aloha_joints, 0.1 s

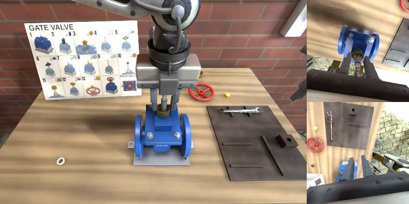R joints 130 75 -105 130 -67 102 125, 300 -284 274, 0 0 -100, -94 -35 0, 20. L joints 118 9 -107 105 -65 73 -92, 344 -25 209, 0 0 -100, 1 -100 0, 33. Torso joints 353. Base. Head 0 49. Camera 118 0 475, 66 0 -75, 0 -100 0
[2.061, 0.163, -1.859, 1.827, -1.130, 1.280, -1.606, 0.30, 2.273, 1.311, -1.834, 2.264, -1.168, 1.777, 2.188, 0.18, 0.353, 0.000, 0.000, 0.000, 0.000, 0.849]

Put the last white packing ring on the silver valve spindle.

[2.070, 0.166, -1.849, 1.823, -1.119, 1.293, -1.610, 0.30, 2.273, 1.312, -1.834, 2.265, -1.168, 1.777, 2.188, 0.18, 0.353, 0.000, 0.000, 0.000, 0.000, 0.849]
